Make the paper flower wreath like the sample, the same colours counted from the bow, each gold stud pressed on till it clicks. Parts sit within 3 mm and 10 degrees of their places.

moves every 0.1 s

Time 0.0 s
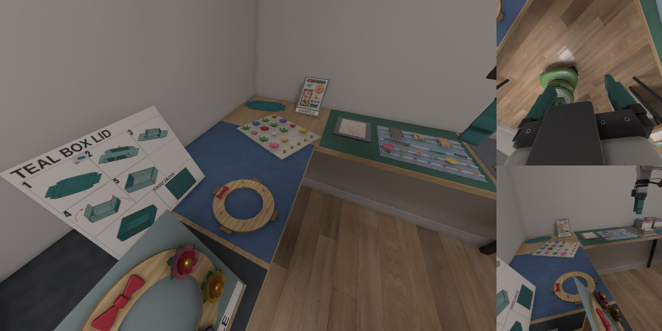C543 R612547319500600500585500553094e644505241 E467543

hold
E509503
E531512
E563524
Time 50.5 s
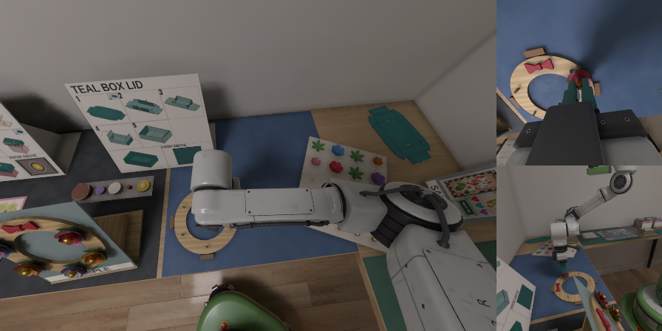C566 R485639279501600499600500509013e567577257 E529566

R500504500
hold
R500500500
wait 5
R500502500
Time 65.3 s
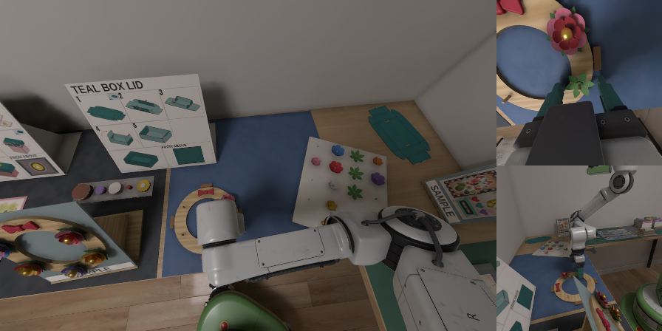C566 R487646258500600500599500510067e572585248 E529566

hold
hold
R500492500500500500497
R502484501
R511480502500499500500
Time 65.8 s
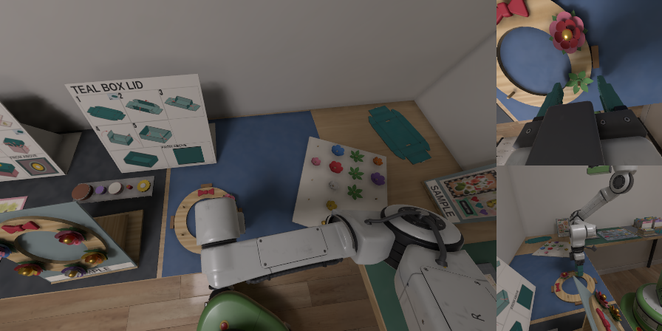C566 R488642258500600500599500510067e572584249 E529566

R522482504500498500500
R536487507500497500497e534480491
R547492509500497500500e543476483
R553496509500497500497
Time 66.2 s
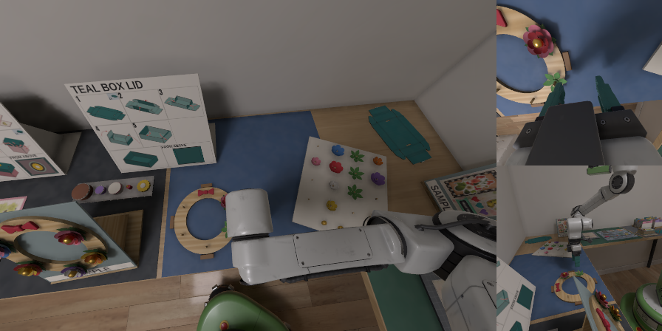C566 R504637261500600501599500514058e586576244 E529566

R555499509499497500500
R556500508499497500497
R557500507500497499500
R556500504500497499500e535472466
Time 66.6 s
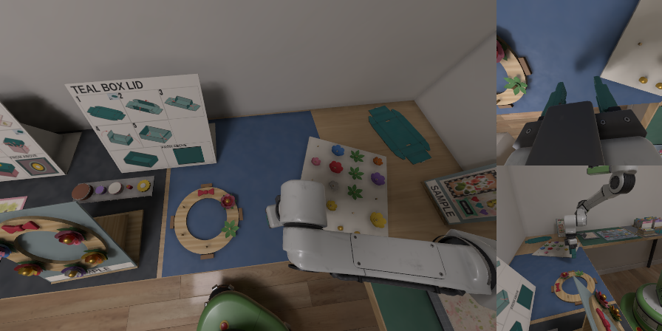C566 R528637264500600500598500519055e603566230 E529566

R556500503500497500500e531471465
R557499502500497500500e528472463
R557499501500497500500e524474462
R556500500500497500500e519476464
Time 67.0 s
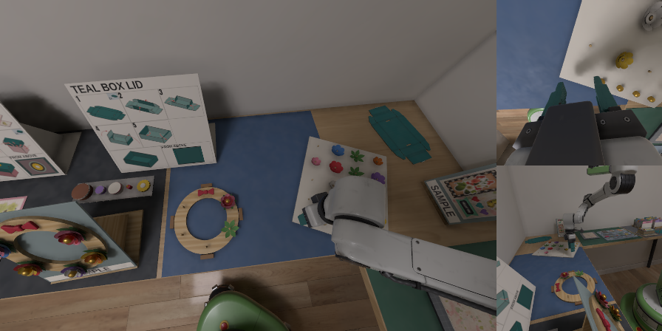C566 R552636264499600500597501523055e615554214 E529566

R556500500e516476466
R556500499500498499500e513476469
R556499499500497499500e510477472
R556499499500497500500e508479473
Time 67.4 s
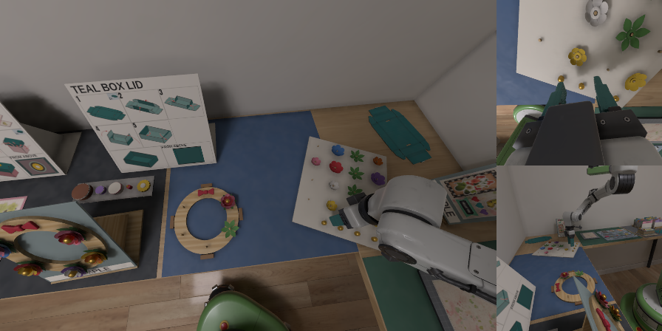C566 R576637263500600500596500527055e621544201 E529566

R556500499500497500500e506480477
R554501499500497500500
R549503500500497500500
R541504500500497500500
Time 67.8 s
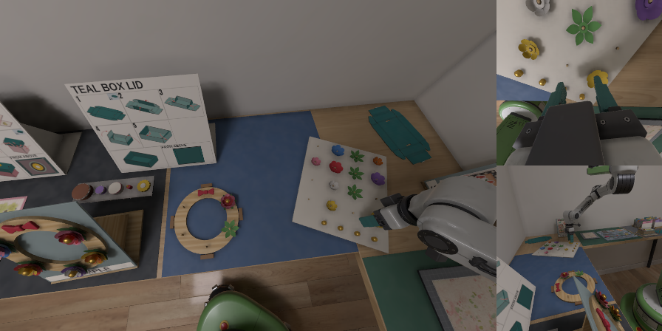C566 R598638263499600500595501531055e622538192 E529566

R531505500500497499500
R520507499500498499500
R511508499
R505506500500499500500
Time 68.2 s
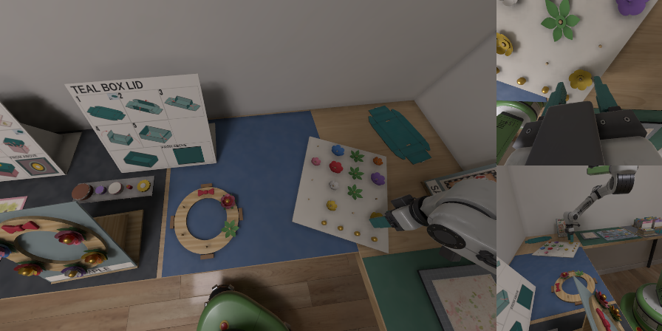C566 R606641263500600500594500534055e623538191 E529566

R501504500
hold
hold
hold
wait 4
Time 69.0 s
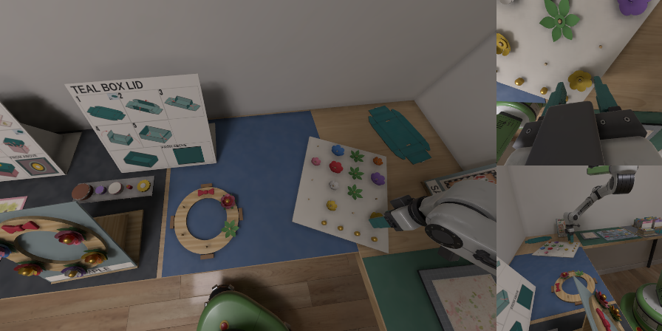C566 R606641263500600500594500534055e622539191 E529566

R501507500e500501501
R501513501
R500512501
R500506500
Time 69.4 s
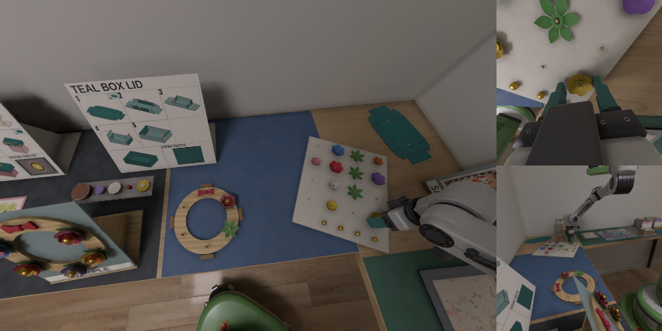C566 R606645263500600500594500534055e622540192 E529566

hold
hold
R499500500500500500497
R499500500500500500496
hold
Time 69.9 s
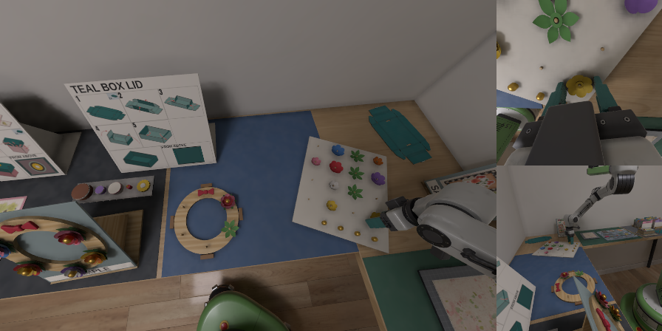C566 R606646263500600500594500534054e622541192 E529566

hold
R500499500500500500497
hold
R500500500500500500497
